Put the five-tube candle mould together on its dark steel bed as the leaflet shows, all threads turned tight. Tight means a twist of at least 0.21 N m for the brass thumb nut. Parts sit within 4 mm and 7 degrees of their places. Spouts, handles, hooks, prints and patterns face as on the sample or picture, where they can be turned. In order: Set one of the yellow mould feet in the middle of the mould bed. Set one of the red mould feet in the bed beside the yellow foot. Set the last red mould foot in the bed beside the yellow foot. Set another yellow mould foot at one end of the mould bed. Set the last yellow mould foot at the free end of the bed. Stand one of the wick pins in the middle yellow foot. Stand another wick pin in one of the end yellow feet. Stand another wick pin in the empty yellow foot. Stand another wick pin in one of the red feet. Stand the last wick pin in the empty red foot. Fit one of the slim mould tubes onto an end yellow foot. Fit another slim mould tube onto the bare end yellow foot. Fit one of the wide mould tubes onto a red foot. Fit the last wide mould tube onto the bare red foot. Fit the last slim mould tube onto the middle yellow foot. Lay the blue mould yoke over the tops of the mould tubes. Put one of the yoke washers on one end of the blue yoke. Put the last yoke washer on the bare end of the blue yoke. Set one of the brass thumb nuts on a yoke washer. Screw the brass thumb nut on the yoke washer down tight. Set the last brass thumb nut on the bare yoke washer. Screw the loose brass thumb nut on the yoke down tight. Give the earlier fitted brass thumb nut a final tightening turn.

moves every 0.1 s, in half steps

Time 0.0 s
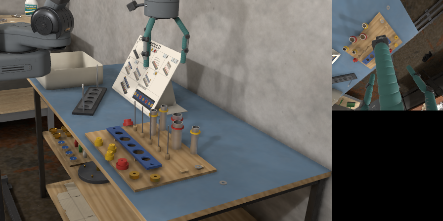C522 R500584561500600500550501414128e445496575

hold
B500495500
B500485500
B500477500
B500478499
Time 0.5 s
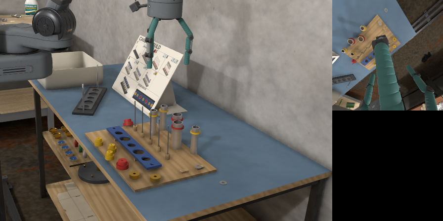C522 R504584555500600500550500414128e447496571

hold
hold
hold
hold
hold
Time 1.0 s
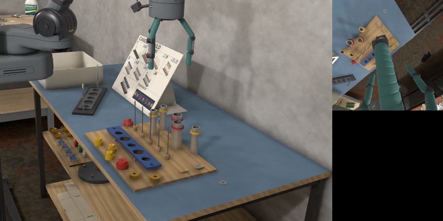C522 R504583554500600500550500413128e449496568

hold
hold
hold
hold
hold
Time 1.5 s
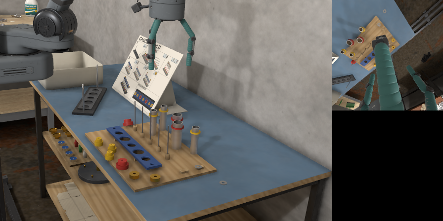C522 R504584554500600500550500413128e449496568

R492500506500500500460
R480504515500500500460
R463524528500500500460
R450548536500500500460
R441568544500500500460
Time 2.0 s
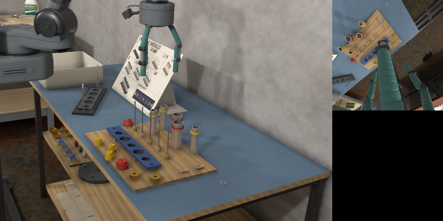C522 R496591560500600500550500413105e443494571

R438578547500502500460
R436582546500502500460
R439582545502500501460
R439584545501500503460
R442580542499502502460
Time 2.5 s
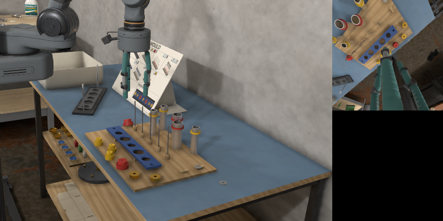C522 R479614572500600500549500413060e442493576

R458556530
R478528516
R489516507e508506490
R492516506e504508474
R489518507e501510473
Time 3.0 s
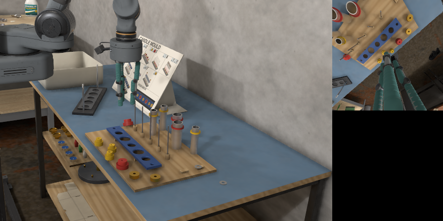C522 R473621576500600499548500412034e446495576

R484518510503500499500e501508485
R485516512e506508496
R487516513e507508498
R489518509e506510500
R484526511e509516503
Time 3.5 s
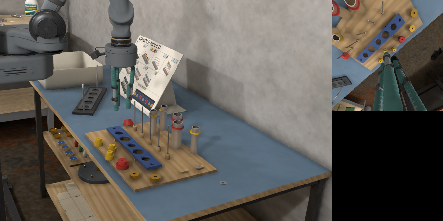C522 R470626578500600500548500412034e447497575

R467546525e515530511
R453564535e525544527
R448572537500502500500e523556544
R449576540
R449576540
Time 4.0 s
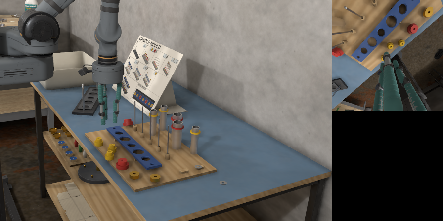C522 R458643587500600499547499412034e454510585

R451572539
R461560529504502501500
R477542518
R491522508
hold
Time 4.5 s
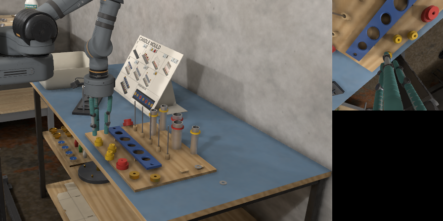C522 R449657593500600500547500412033e457524598

hold
R499506497
R499516496
R499524496
R499528497
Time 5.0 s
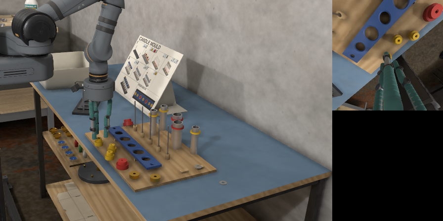C522 R449660592500600500547500412034e458528598

R498526499
R500518500
R500510500
hold
hold
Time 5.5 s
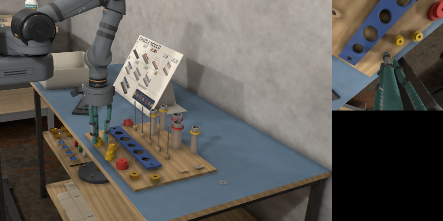C522 R449664592500600500547500412033e460533599

Re465490478
hold
hold
R500498500500500500480
R500500500500502500500
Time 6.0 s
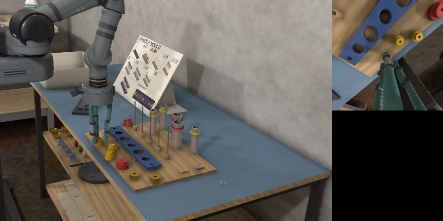C522 R449664592500600500547500412033e459532599

hold
R500500500500500500500
R500500500500498500500
R500498500
R499486502
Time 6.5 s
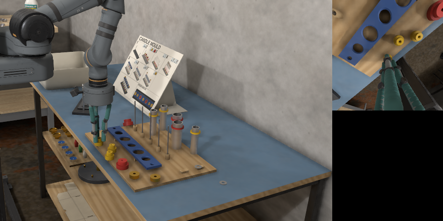C522 R449664592500600500547500412018e459532599

R497472508500500500492
R494456530
R487446557
R482448580
R479454596
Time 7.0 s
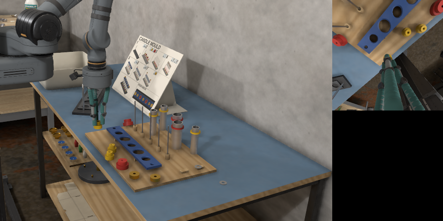C522 R446651606500600500547500412018e449520606

R477460602
R478466604
R478470604e432486501
R478472604e441496495
R475468601
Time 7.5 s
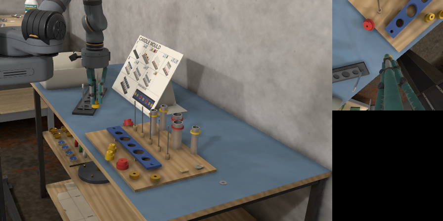C522 R439642634500600500547499412018e433513615

R477472608
R481474609
R477472606
R476470604
R478472604
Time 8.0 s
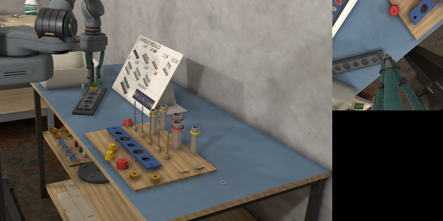C522 R433634663500600500547500412018e429512627

R479474607
R479478607
R477484606
R477494606
R478516604
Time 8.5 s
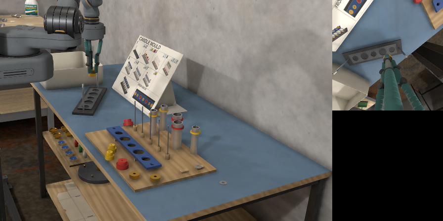C522 R427631692500600499547499412018e426517645

R479538596e488556574
R482564580
R489582559
R494592538
R497588520
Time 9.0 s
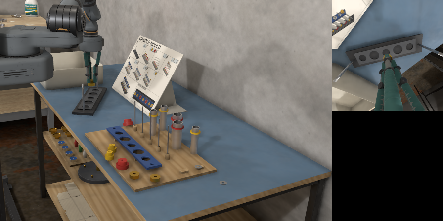C522 R423648708500600499547499412018e423535664

R499566508
R501542503
R501520498
hold
hold
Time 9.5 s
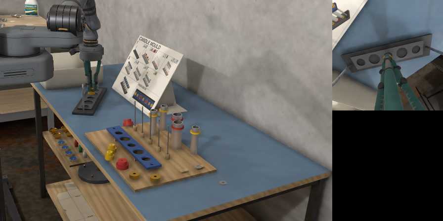C522 R423658709500600500547500412018e423542667

hold
R499510497
R497520495
R497524497
R497520497
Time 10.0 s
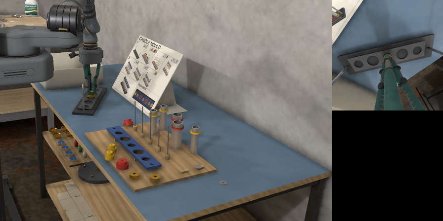C522 R422662708500600500547500412018e423544668

R498516499
R500512500
R500508500
hold
hold
R500502500499500502525
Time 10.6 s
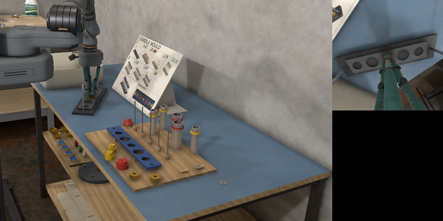C522 R422664708500600500547500412018e423546669

hold
R500502500500500500500
hold
hold
hold
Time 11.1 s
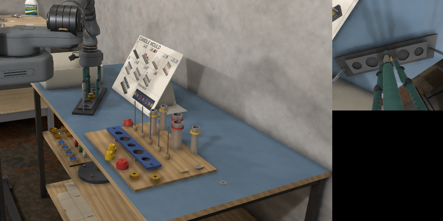C522 R422664708499600500547500412043e423546669

hold
R500498500
R500492500
R500482500
R504476495
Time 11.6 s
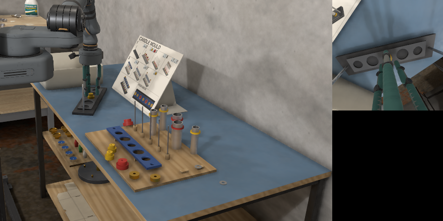C522 R422663708499600500547500412043e423545668

R508474488e506482481
R520476471498500499500
R538480449495500496500
R551488430491500495500
R558492420487500494500
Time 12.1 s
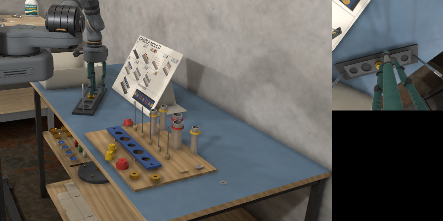C522 R429657698502600497547496412043e427538661

R561492417484500491500
R562494415482500490500
R561496413482500490500
R563496413481500487500
R562496415481500487500
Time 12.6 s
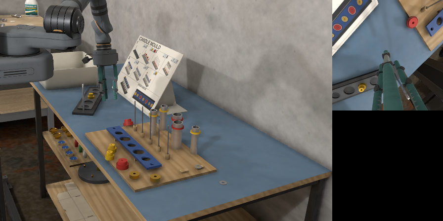C522 R448655673512597481546477414043e433534654

R562498415481500487500
R562500415482500490500e526504473
R562502415484500491500
R559506418486500491500
R551512428490500492500
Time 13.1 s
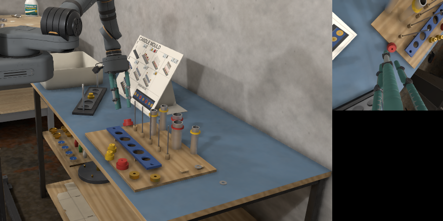C522 R464656650520593468543462418043e441535647

R539518447493500496500
R523520468
R511516487
hold
hold
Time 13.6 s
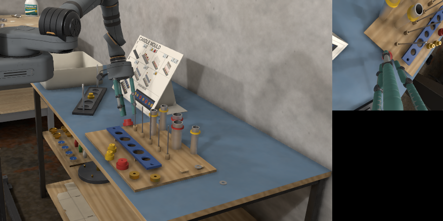C522 R469660644521592466543460419043e445538645

R500500500
R500500500
R501506498
R501516496498500499500
R503524492
R503526491498500499500
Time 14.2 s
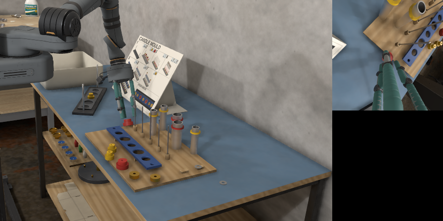C522 R469663643521591465543459419043e445541646

R504520493
R503510497
hold
hold
R498500499500502500480
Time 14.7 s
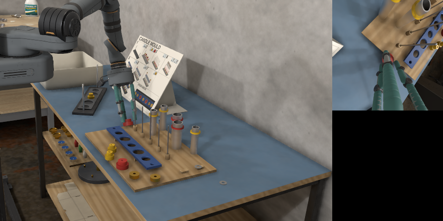C522 R470665642521591465542459419043e446544646

hold
R500500500
hold
hold
R500498500500498500492
